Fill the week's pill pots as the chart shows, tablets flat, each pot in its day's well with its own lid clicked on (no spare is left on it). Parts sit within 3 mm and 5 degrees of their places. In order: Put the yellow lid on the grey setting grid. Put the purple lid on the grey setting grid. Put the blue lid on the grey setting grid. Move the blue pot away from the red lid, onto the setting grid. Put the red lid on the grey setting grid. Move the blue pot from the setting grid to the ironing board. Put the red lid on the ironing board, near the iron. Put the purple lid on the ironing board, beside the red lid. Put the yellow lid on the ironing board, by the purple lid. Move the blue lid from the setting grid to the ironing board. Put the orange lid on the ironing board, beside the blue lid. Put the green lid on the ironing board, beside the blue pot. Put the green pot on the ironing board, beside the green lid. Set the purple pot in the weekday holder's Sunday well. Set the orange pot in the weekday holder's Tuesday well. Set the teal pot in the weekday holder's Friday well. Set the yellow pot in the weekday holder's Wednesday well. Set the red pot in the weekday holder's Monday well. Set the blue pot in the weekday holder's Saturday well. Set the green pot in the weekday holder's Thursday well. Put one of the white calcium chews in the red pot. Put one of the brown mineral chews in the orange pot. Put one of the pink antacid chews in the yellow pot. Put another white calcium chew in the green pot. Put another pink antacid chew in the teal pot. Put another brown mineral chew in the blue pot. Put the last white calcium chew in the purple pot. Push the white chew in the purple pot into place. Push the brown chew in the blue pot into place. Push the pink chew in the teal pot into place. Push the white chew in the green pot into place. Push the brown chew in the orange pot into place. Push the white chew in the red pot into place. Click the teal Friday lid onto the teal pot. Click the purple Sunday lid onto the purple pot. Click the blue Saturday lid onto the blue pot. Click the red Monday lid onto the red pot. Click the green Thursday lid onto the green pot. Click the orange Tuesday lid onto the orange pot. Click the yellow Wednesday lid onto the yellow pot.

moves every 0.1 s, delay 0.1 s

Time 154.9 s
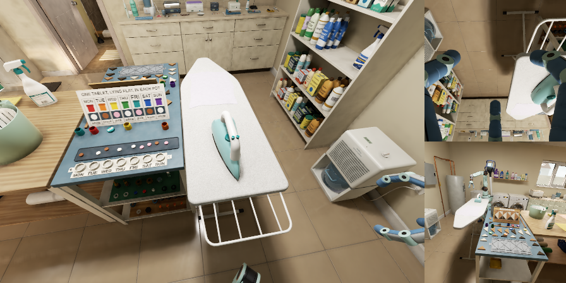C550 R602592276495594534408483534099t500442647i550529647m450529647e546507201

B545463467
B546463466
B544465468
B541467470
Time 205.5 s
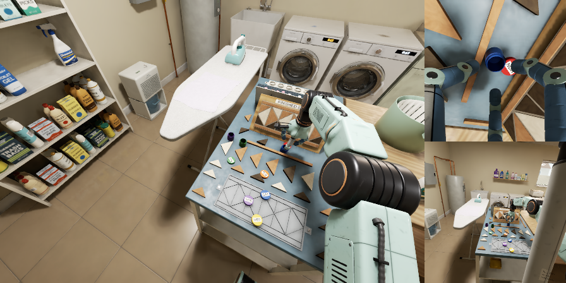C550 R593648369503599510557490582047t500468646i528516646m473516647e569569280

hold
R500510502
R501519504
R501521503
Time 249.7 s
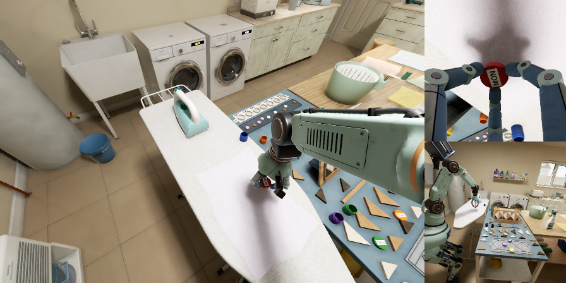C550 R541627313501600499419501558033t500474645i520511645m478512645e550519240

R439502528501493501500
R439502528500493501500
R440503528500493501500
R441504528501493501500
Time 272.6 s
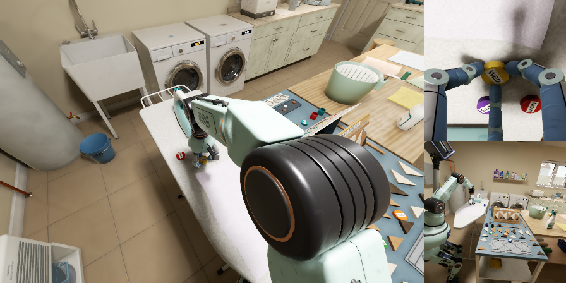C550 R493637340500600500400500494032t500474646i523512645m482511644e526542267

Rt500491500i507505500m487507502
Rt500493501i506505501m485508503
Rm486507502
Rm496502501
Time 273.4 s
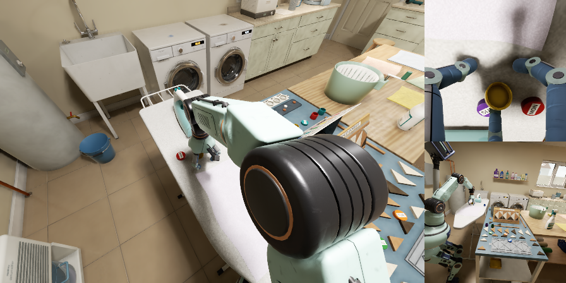C550 R494638340500600500400500494055t500465646i530517646m469518647e526542267

R500492500
R501484499t500503500i498499500m503498500
R510481497500501500500t500504499i496498499m505497499
R522481494500502500500t500503500i498499500m503499500
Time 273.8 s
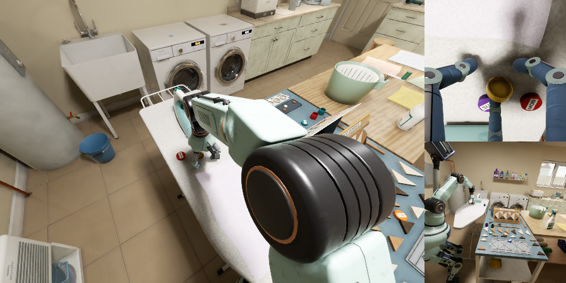C550 R494633339500600500400500494052t500466646i529517646m470517646e527539265

R539483489500504500500t500504499i495497499m506497499
R554486484500506500500t500499501i501500501m500500501
R560490482500507500500t500499501i501500501
R561493482499507500500
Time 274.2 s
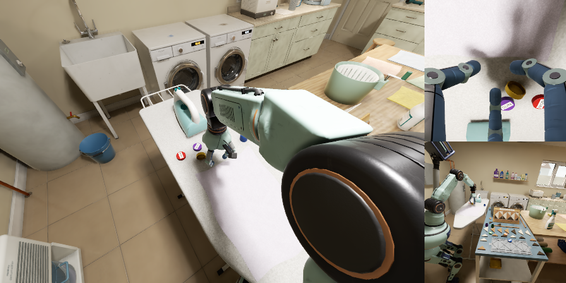C550 R513627334500600501400500501045t500469646i527515646m474515646e539529256

R561496482499507500500
R561497481499507499500
R561498481500506499500
R560499482500506499500
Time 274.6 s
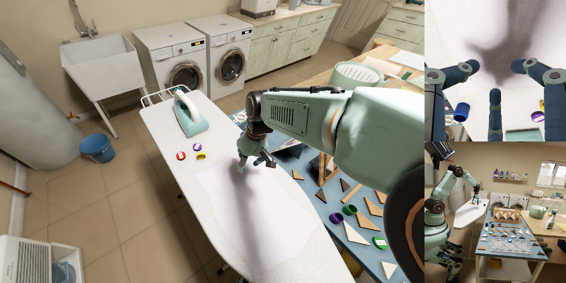C550 R540625326500600500401500512047t500468647i528516647m473516647e550523248

R562500482499507499500
R562501482499507500500
R561502482500507499500
R561502482500507499500
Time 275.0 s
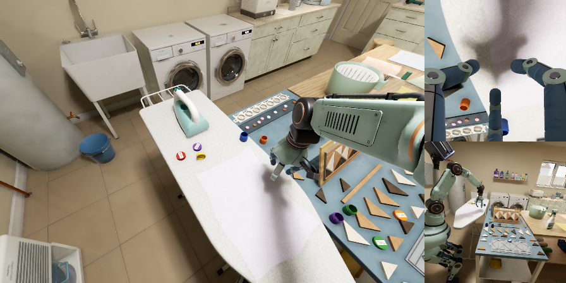C550 R567625318499600500402499522047t500468647i528516647m473516647e558521242

R562503482500507499500
R560504482499506499500
R560504482499506499500
R561505482500507499500
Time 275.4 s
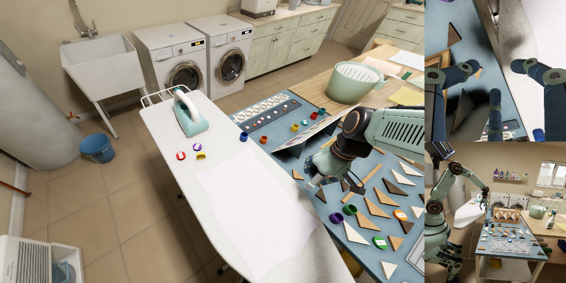C550 R594626309499600500405499531047t500468647i528516647m473516647e567522240

R561506483500507499500
R561506483500506499500
R560506483500506499500
R560507482500507499500
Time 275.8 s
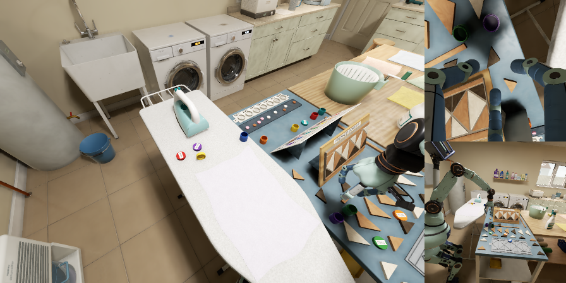C550 R621629301499600500409499541047t500468647i528516647m473516647e577526240

R561509482500507499500
R560510483500507499500
R560510483499507499500
R561511482500506499500
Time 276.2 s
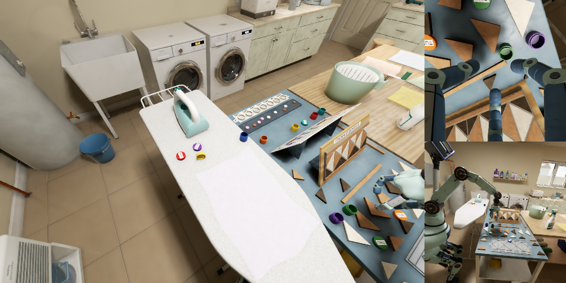C550 R648632293500600500414499550047t500468647i528516647m473516647e591535242

R561513482500506499500
R559514482500507499500
R558516483500507499500
R558519484500506499500
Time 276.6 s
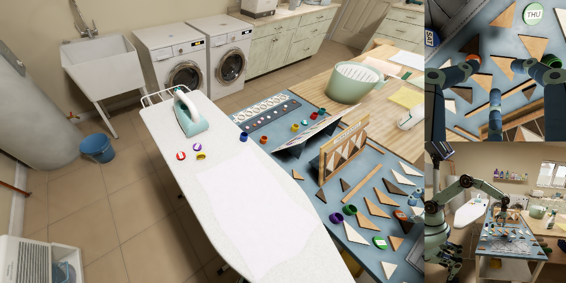C550 R675638285500600500419500559047t500468647i528516647m473516647e608551241

R556523484500506499500
R551527486500506499500
R535528490
R520526495500502499500
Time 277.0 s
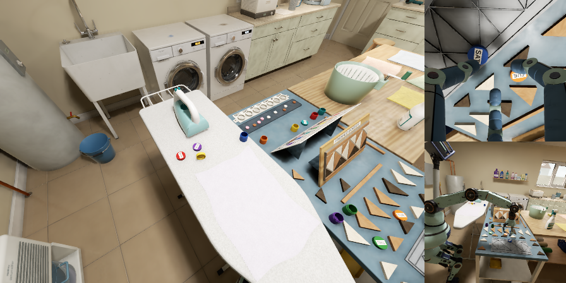C550 R698648278499600500424500566047t500468647i528516647m473516647e622577239

R508514499
R502505500
hold
hold
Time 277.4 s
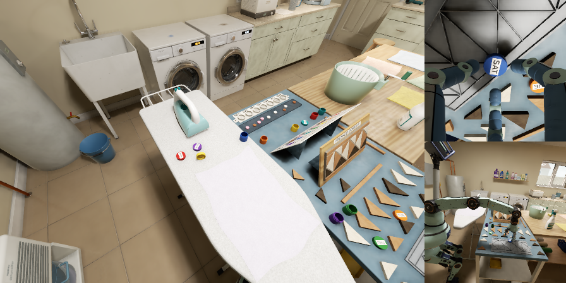C550 R701653277500600500425500566047t500468647i528516647m473516647e624582239

R500507501
R500513501
R500515501
R499514500t500506500i495497500m505497500
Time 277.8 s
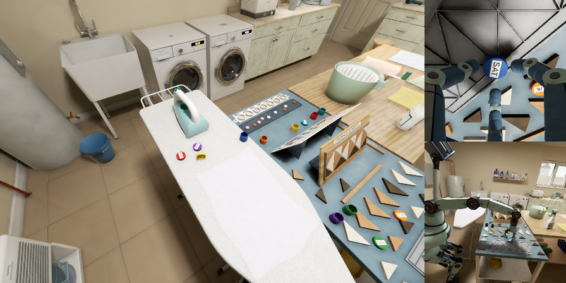C550 R701657278500600500425500566047t500468647i528516647m473516647e624584240

R499511500i491495500
R500507500t500506500i495498500m505497500
Ri495497500m505497500
Rt500505498i495497498m506496498
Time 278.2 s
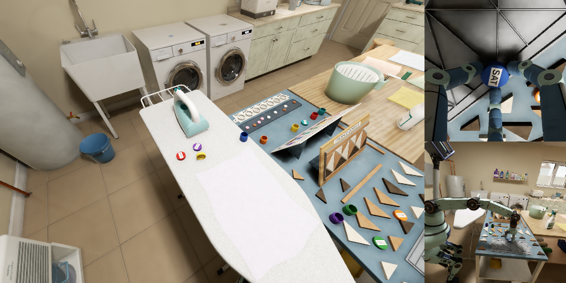C550 R701661278501600500425500566036t500474647i522513647m477513647e624584240

Rt500510495i488493494m512493494
Rt500514494i483490491m517490491
Ri484490492
Ri485490492m515491493
R500500499
R498492500
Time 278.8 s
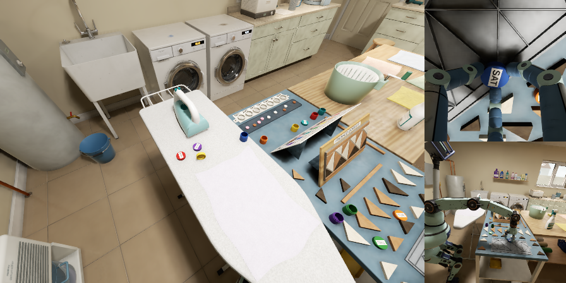C550 R701661278500600500425500566033t500475646i521512646m479512646e624584240

R493482501
R478476506
R462474512
R450475518
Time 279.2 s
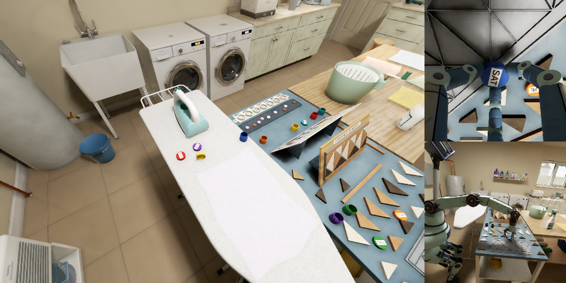C550 R694653279501600500425500566033t500475646i521512646m479512646e617566241

R445478522
R443481524
R443483524500499501500i486489492
R441485526
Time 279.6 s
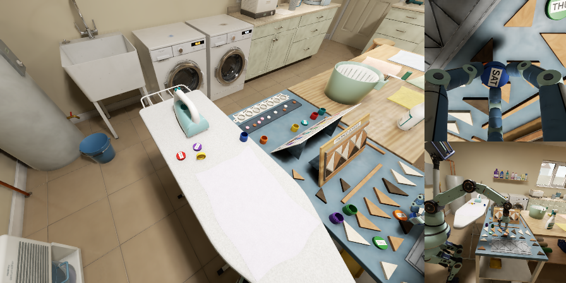C550 R670644289501600500425501566033t500475646i521512646m479512646e602546244

R441486527500499501500
R441487527500498501500
R442488527
R442489527499499501500
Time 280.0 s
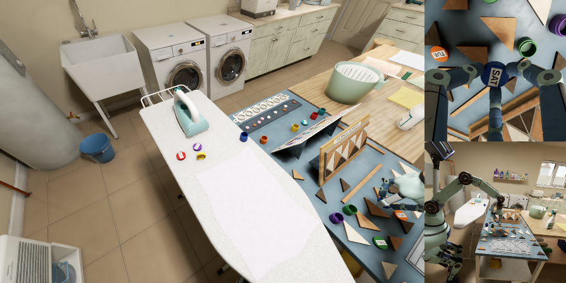C550 R644638301501600500424501564033t500475646i521512646m479512646e587535246

R443490527499498501500
R443490527
R442491527500499501500
R441492528500498501500
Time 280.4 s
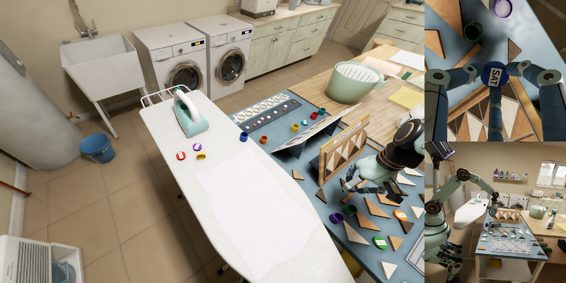C550 R619633312501600500422501563033t500475646i521512646m479512646e576531248

R441492528
R443493527500498501500
R445494527
R445494527501499501500
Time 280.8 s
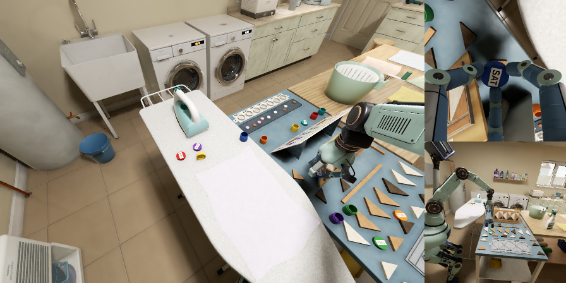C550 R593630325501600499421501561033t500475646i521512646m479512646e566530252

R447495526501498500500
R446495526
R444496527500499501500
R442497528500498501500
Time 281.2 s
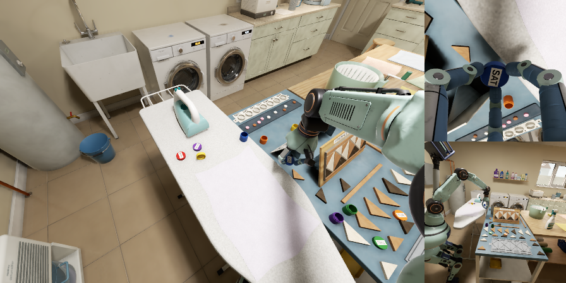C550 R569628336501600500420501559033t500475646i521512646m479512646e557533258

R443498528
R442499528500499501500m514491494
R442500528500498501500
R443501528
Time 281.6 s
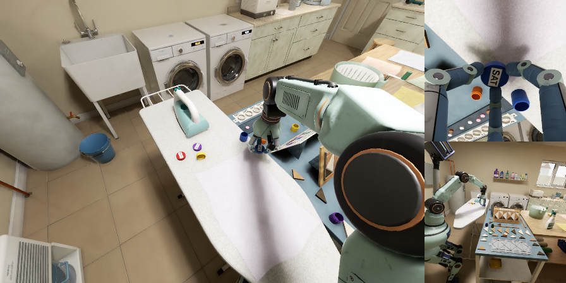C550 R543627349501600499418501558033t500475646i521512646m479512646e546541268

R441503529501499500500
R442506529
R445510527
R454515523
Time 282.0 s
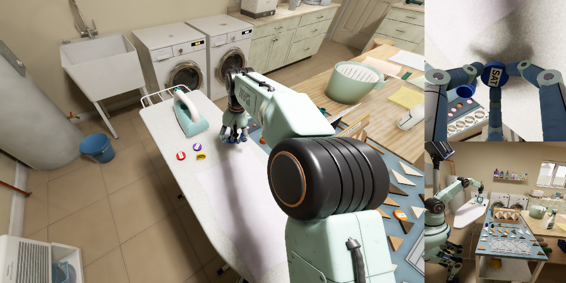C550 R517628361501600499417501556033t500475646i521512646m479512646e532558279

R467519517
R481521510
R493518504t500510496i489492495m510493495
R499511501t500503499i496497499m504497499
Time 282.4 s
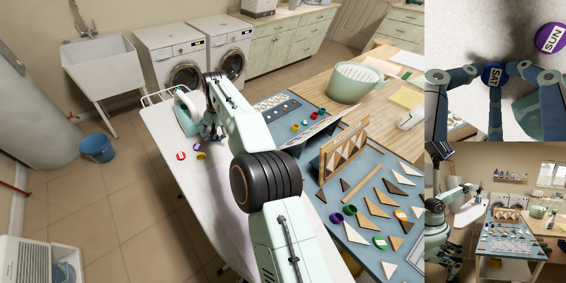C550 R505637367501600500417501556033t500475646i521512646m479512646e525573283

R501503500t500499500i501500500m499501500
Rt500497500i503502500m497502500
Rt500496500i504502500m496503500
Rt500493500i507504500m493504500
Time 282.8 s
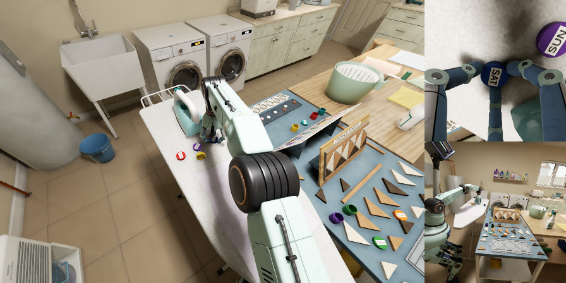C550 R504638368500600500417500556038t500472647i523513646m477513646e525572283

Rt500496500i507505500m492504500
Ri506504500m493504500
Ri504503500m495502500
hold
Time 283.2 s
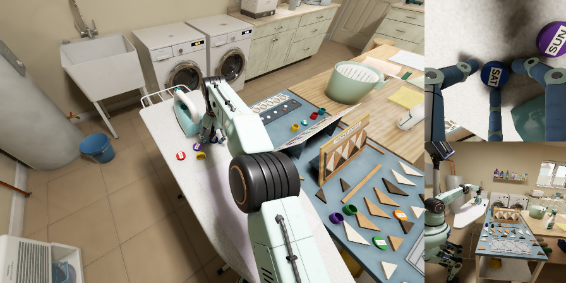C550 R505638368500600500417500556052t500467647i530517646m470518646e525572283

Rm498501501
Ri501500501m499500501
Ri499499501m500500501
R500499500i497498500
R500493500m501500501
R500486500t500493500i504502500m496503500
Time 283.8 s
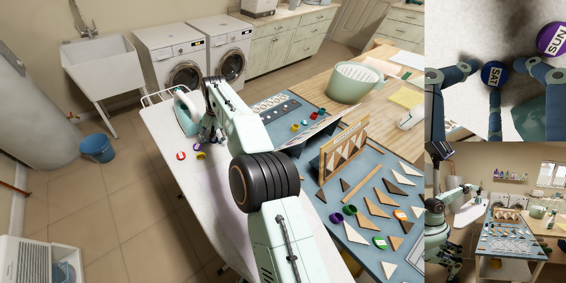C550 R505637368500600500417500556053t500467647i530517647m469518647e525572283

R496480498500505500500t500489500i508505500m493504499
R491477495500511500500
R484480490500520500500i505503500
R477485487500528500500m499501500
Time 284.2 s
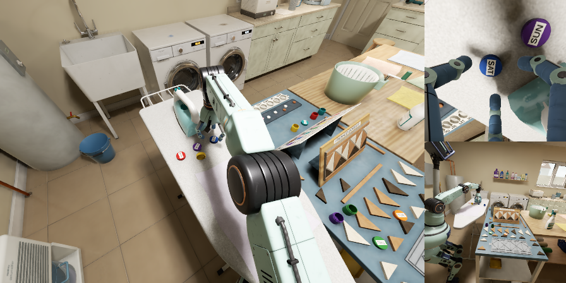C550 R500628365500600500429500570070t500456647i537521647m462522646e523567281

R474490486500532500500
R474495485499532500500
R481501488499526500500
R487505493500517500500
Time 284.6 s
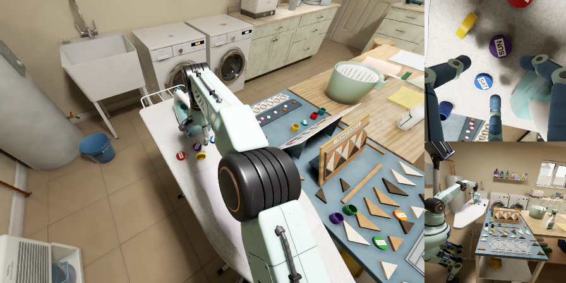C550 R490625359501600500467500594072t500456646i538522647m462522646e519562278

R493504496500509500500
hold
hold
hold
R500508500
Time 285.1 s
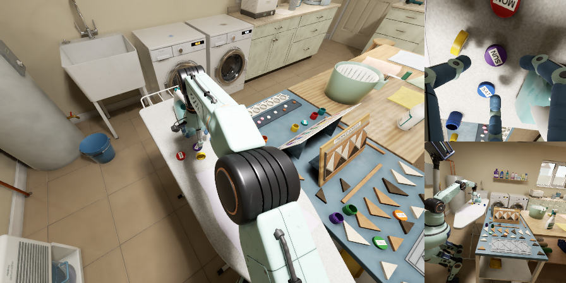C550 R488626358501600500475500597072t500456646i538522647m462522646e519561277

R500514500
R500514500
R500511500
R501506498
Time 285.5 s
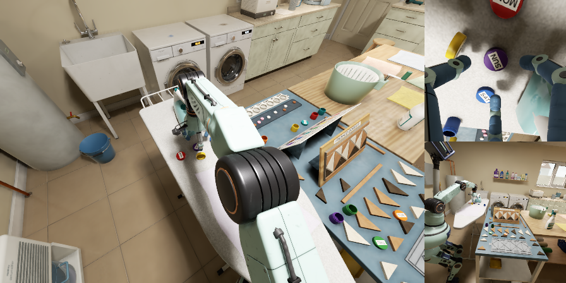C550 R488632358501600500474501597072t500456646i538522647m462522646e519562278

R502502496
R502500494
R501499494
R501499495
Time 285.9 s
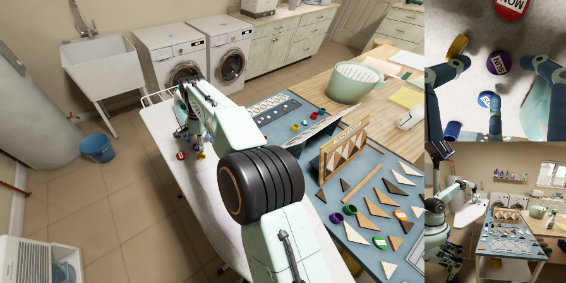C550 R489633356500600500474500597072t500456646i538522647m462522646e520558276

R501500495
R502500494
R502500494
R501500495
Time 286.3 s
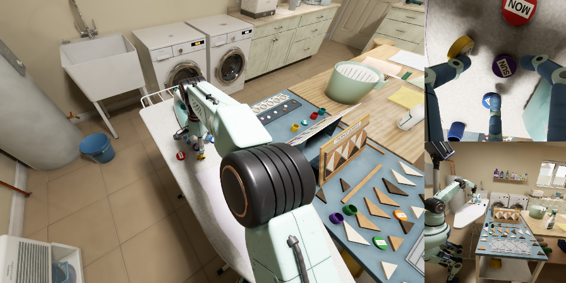C550 R490633354500600500474500597072t500456646i538522647m462522646e521555275

R501499495
R501500495
R502500495
R501496497
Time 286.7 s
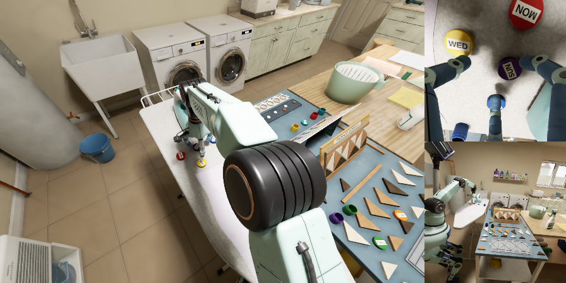C550 R490633352500600500474500597072t500456646i538522647m462522646e522552273

R500491499
R500486500
R500483500
R500483500
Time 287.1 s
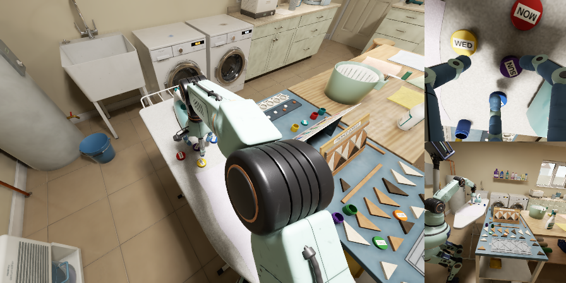C550 R490628351500600500474500597072t500456646i538522647m462522646e522550272

R500484500
R500490500
hold
hold
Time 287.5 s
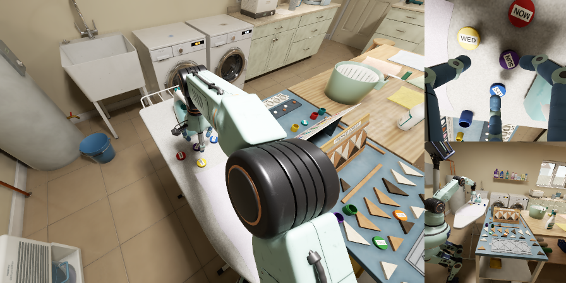C550 R490622351500600500474500597072t500456646i538522647m462522646e522549272

R508493498500504500500t500506500i495497500m505497500
R518486495500509500500t500503500i499499500m501499500
R532485490500515500500t500505499i493496499m506496499
R543489487500520500500t500504500i496498500m504498500
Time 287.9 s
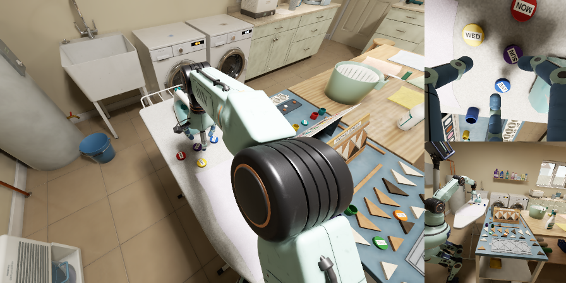C550 R496619350500600500483500599066t500460647i536521647m464521646e527543268

R550492485500524500500t500504500i496498500m504498500
R551495485500524500500t500504500i496498500m503498500
R551497485500524500500t500504500i496497500m504498500
R551498485499525500500t500501500i499499500m501499500
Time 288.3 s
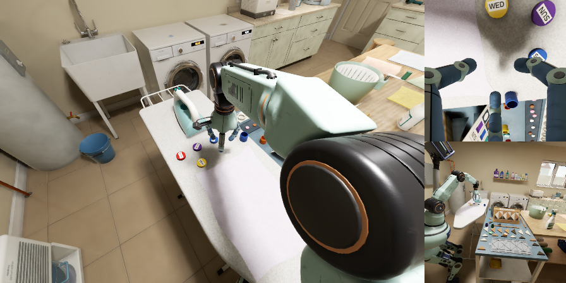C550 R518616343500600500519500598054t500465646i530518646m469518646e539533260

R550499485499524499500t500505499i494496498m506496498
R549500485500524499500t500502500i499499500m502499500
R549501485500524500500t500504499i494497499m505497499
R550502486499524500500t500499501i501501501m498501501
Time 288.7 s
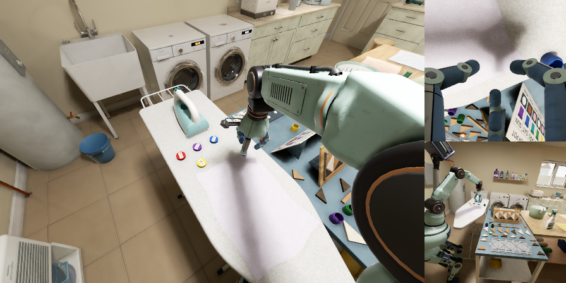C550 R540616336499600500554500584046t500469646i527515646m473515646e549527253

R550503485499524499500m499501501
R550503485500523499500m498501501
R550503485500524499500
R550504485500524499500
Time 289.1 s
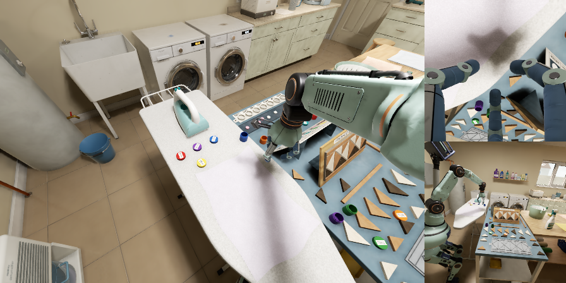C550 R562617329499600500581500559047t500468647i527516646m472516646e557524248

R550505485500524499500
R551505485499524500500
R550506486499524500500
R549507486500524499500
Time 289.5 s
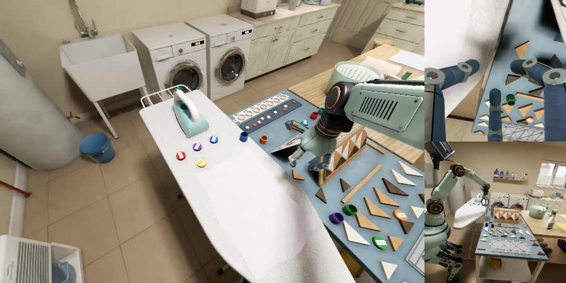C550 R585619323499600500597501525047t500468647i527516646m472516646e564525246

R550507485500524499500
R550507485500524499500
R549508485500524499500
R549509485499523499500
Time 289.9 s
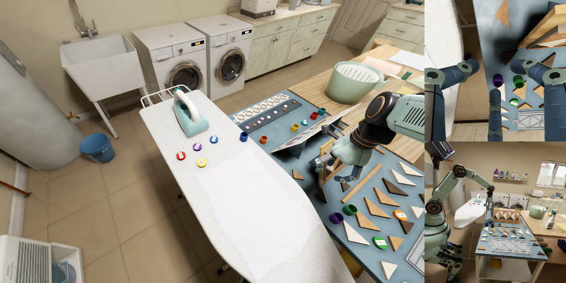C550 R607622316499600500599501487047t500468647i527516646m472516646e572527245

R549509485499523499500
R549511485500524499500
R549512485500524499500
R549512486500523499500
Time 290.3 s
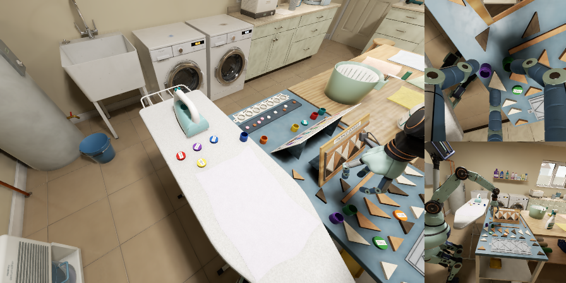C550 R629627309499600500588501452047t500468647i527516646m472516646e582532246

R550513486500523499500
R550515485500524499500
R549517485500524499500
R548518486500523499500
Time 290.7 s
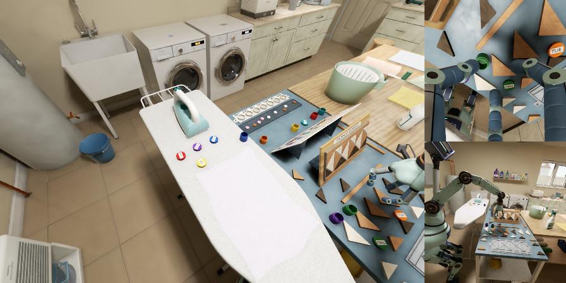C550 R651633303499600500565500424047t500468647i527516646m472516646e594542247

R546520486500522499500
R546524486500522499500
R544529487500521499500
R539533489500519499500
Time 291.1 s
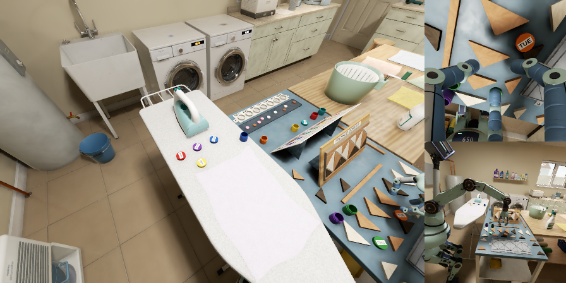C550 R672642297499600500536500407047t500468647i527516646m472516646e607557248

R527533492500513499500
R514528496500507499500
R504517499
hold
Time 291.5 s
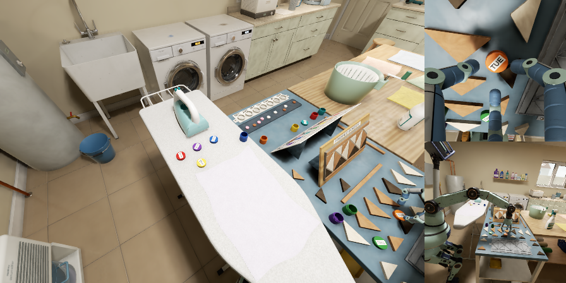C550 R682656294500600500519500402047t500468647i527516646m472516646e613567248

hold
hold
R499506500
R498513499
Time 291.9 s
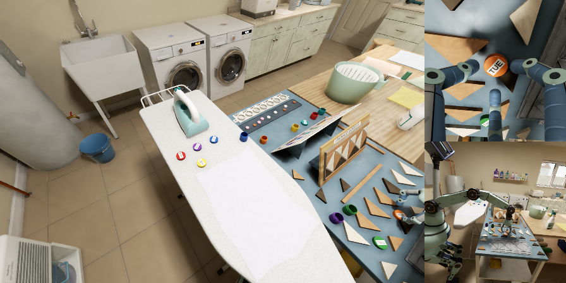C550 R682656294500600500519500402047t500468647i527516646m472516646e613567248

R498515498
R498513499
R499509500
R500505500
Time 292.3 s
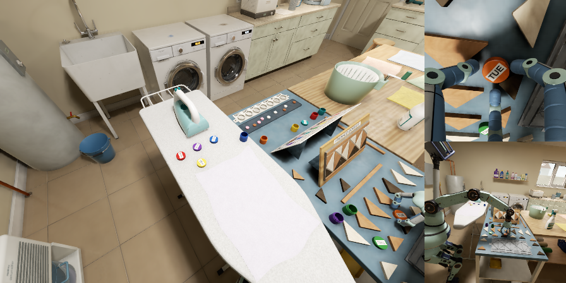C550 R681662293500600500519500402047t500468647i527516646m472516646e614569248

R500503500
hold
Ri501500500
hold
Rt500506500i496497500m505497500
Rt500502500i498499500m502499500
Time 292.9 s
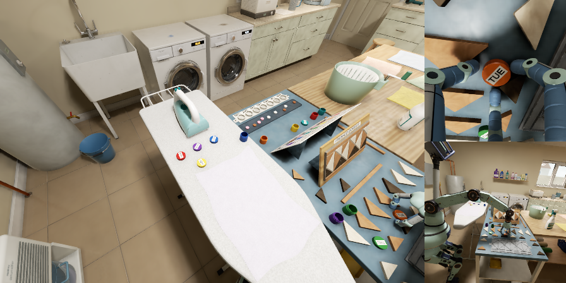C550 R681663293500600500519500402047t500468647i527516646m472516646e614569248

Rt500506498i493496498m507496498
Rt500510497i488493496m511493496
Rt500510497i488493496m512493496
Rt500509497
